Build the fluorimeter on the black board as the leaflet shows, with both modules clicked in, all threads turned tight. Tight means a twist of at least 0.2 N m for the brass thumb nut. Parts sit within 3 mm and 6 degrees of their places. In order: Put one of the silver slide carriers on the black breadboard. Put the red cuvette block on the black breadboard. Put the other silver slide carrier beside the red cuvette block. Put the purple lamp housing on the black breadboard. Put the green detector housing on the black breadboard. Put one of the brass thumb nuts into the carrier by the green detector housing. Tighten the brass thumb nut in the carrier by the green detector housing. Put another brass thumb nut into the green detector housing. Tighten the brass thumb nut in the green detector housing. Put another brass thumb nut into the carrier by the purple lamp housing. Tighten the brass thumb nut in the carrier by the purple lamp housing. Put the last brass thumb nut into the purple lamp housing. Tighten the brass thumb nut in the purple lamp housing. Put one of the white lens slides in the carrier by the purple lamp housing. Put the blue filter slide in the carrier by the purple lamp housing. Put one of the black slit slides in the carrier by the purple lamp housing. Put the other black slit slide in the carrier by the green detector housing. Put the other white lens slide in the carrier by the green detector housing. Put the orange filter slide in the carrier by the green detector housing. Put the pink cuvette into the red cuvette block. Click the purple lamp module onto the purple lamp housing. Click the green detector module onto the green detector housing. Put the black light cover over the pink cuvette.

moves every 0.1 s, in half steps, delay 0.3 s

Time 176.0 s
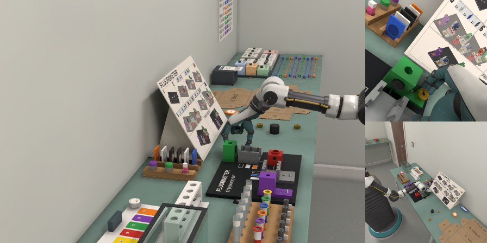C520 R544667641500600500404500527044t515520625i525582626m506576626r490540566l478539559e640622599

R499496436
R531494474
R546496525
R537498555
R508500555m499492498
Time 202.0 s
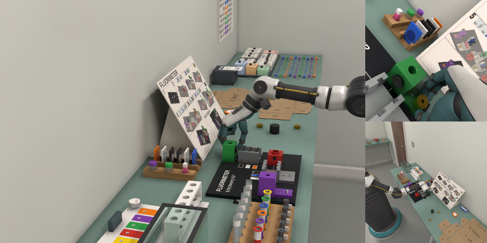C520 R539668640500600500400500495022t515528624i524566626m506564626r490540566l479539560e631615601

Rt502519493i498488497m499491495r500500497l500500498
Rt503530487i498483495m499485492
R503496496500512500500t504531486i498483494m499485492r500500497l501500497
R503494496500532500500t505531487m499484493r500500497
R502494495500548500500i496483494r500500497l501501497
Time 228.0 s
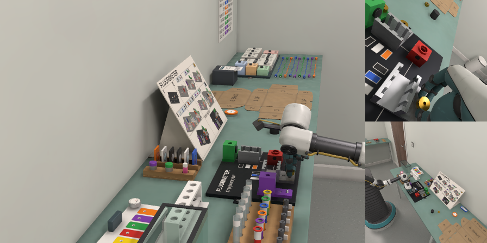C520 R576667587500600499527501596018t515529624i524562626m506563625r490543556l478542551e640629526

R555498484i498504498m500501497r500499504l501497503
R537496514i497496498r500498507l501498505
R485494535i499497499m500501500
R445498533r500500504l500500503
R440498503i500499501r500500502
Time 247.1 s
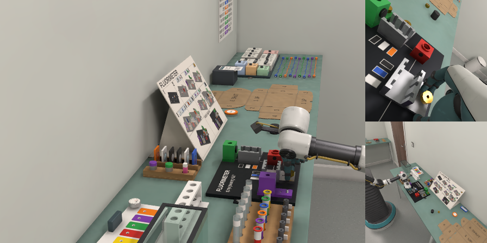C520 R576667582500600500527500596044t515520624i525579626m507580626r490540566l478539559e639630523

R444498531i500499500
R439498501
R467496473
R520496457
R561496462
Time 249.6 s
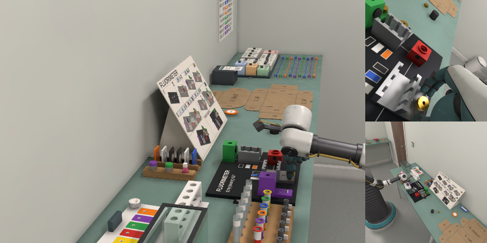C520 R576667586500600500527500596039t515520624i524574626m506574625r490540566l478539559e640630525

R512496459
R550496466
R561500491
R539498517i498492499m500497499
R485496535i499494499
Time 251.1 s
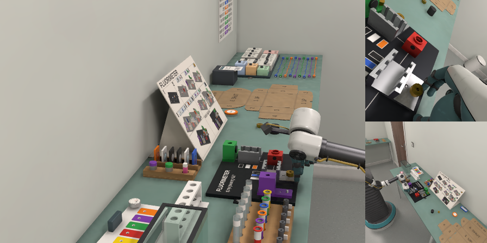C520 R581667582500600500527500596040t515520624i524576625m506574625r490540566l478539559e645633521

R470496471
R516496459
R550496466
R557498492m499493499
R537498518i498491499m500496499
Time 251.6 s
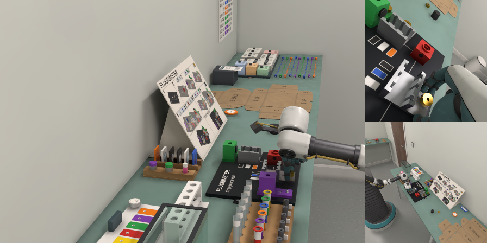C520 R574667584500600500527500596041t515520624i524574625m507579626r490540566l478539559e639629524

R493496533i499493500m500499500
R461498528i500499500
R461498512i500501500m500501500
R479496503
hold
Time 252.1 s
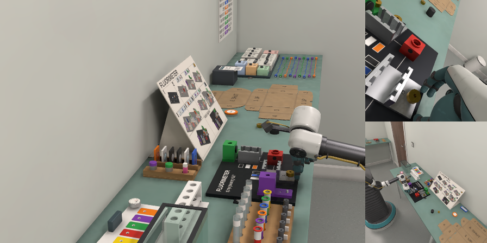C520 R580667585500600500527500596038t515520624i524573625m506573625r490540566l478539559e645632524

R504494498
hold
hold
R500498500500486500500t500505500i500496500m500495500
R500498500500472500500
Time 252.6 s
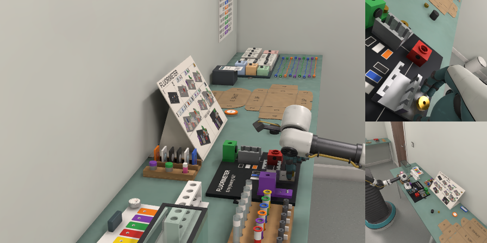C520 R576667586500600500527500596039t515520624i524574625m506574625r490540566l478539559e640630525

R504500500500460500500i500496500m500495500
R506500499501462502500t500504500i500496500m500495500
R504498500501474502500t500504500i500496500m500495500
R500496500t500504500i500496500m500495500
Rt500504500i500496500m500495500
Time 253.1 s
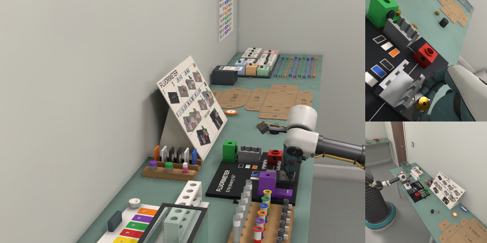C520 R576668587500600500510500600029t515525624i524570625m506569625r490540566l478539559e644631525

Rt500499500i500496500m500495500
Ri500496500m500495500
Ri500496500m500501500
Ri500496500m500501500
R501498497500502500500i500495500
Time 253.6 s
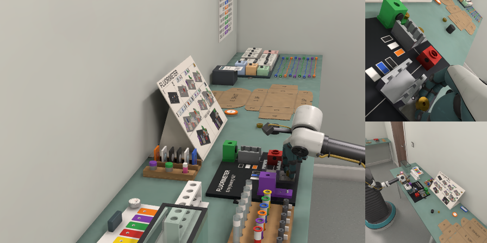C520 R576668587500600500502500600021t515527625i524563625m506562626r490540566l478539559e647633526

R501498497500518500500t501507499i499498499m500496499
R501496497500538500500t501514497i499495498m500493497r500500497l501501498
R500496496500552500500t501515496m500493497
R501496497502552499500t502516496i499493498m499492497r500500497l501501497
R501496497502534499500t505518495i498492497m499490496r500500497
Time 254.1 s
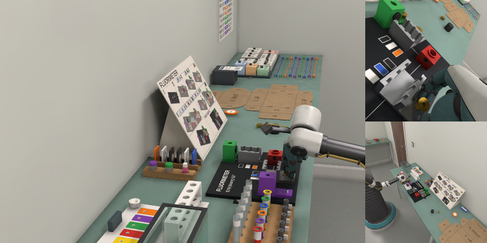C520 R576668587500600500508500600019t515527624i524560625m506561625r490540566l478539559e646633526

R504496498500516500500t507521494i498491497m499488495r500500497l500500498
Rt508523492i498490496m499486494r500500497l500500498
Rt508526491i498489496m499485493r500500497l500500498
Rt508527490m499484493l500501498
R503496496500512500500t505526490r500501497l500501498
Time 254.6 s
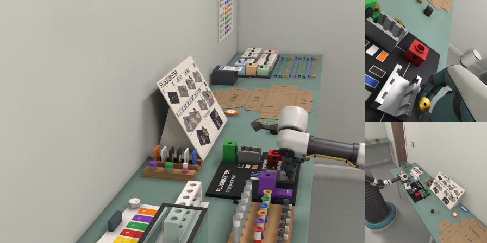C520 R576668587500600500535500594017t512529624i524559625m506562626r490540561l479540555e639629526

R503496496500530500500l500501498
R503496496500546500500
R504496498499552498500i496489495m500484492r499501499l500501498
R504496498499544498500
R504496498500526500500
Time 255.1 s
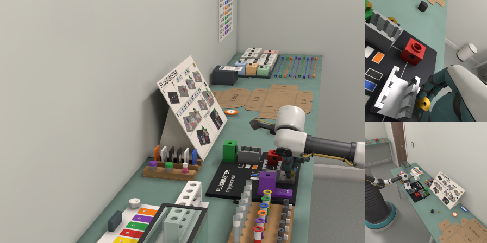C520 R576668587499600500546500589015t515530624i525558625m506562626r490541557l478541552e637627526

Rt508526490r500501499
R503496496500502500500
Rt510527490i498489496
hold
Rt508521493i499492497m498488494
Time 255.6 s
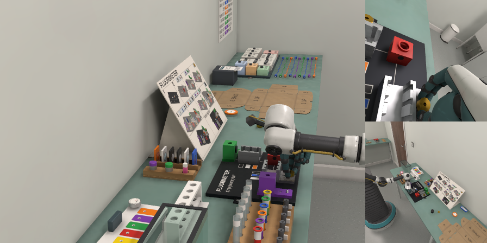C520 R576668587500600500565500576016t511529624i523559624m508561625r490543556l478542550e630622528

R504496495t502507498i499497499m499496498
R506496494t499499500i500501500m500501500
Rt499497500i499503500m501503500
R504496495500494500500t500495500i499504500m501505500
R503496496500458500500t502496500i499507500m500507500r500499504l500498504
R501496497500416500500t503499500i500507500m499505500r500499503l501497504
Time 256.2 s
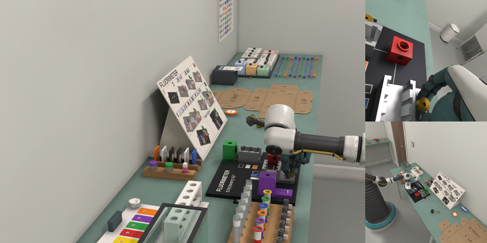C520 R577668587500600500565500576018t512528624i524560625m507562625r490543556l478542550e631622528

R502498499500388500500i501504500m498502500r500498506l500499504
R502496499501388502500r500499504l500500502
R502496499501424502500l500500502
R501496497501462502500r500500502
Rt501501501r500500502l500500502
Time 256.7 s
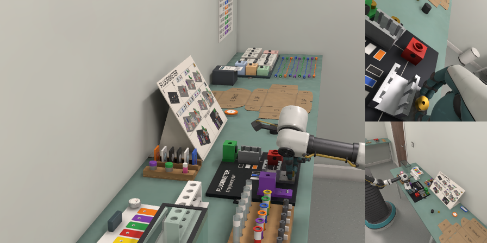C520 R577668587500600499528500596030t514524624i523569625m507569625r490541560l478540554e641630526

Rr500500502
Rr500500502l500500502
Rt500506500i500496501m500495500r500500502l501499502
R500496500l501499502
Rt500506500i500495500m500495500
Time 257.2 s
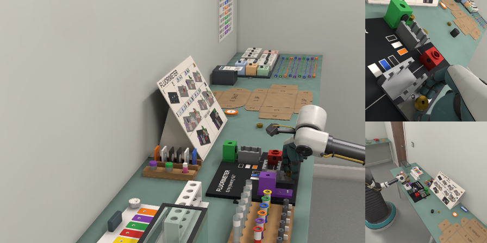C520 R577668587500600500494500600029t515525625i524569625m506569625r490541564l478540557e649634526

R497496499t500501500i500493500m500495500
Ri500493500m500495500
R497498499i500499500m500495500
R499498498t501510498i499496499m500498499
Rt502521494i498492497m500494497r500500497l500501498
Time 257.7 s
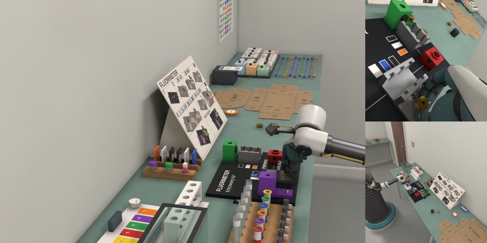C520 R577668587500600500494500600020t515528625i524563626m506563626r490540566l479539560e649634526

R501498497500510500500t504531489i497487495m499489494l501500497
R501496497502530499500t504532487i497485494m499487493r500500497l501500497
R500496500502546499500t504531488r500500497l501501498
R500496500500554500500m500487494r500500497l501500498
R502496499500544500500t507530488r500500497l500500498
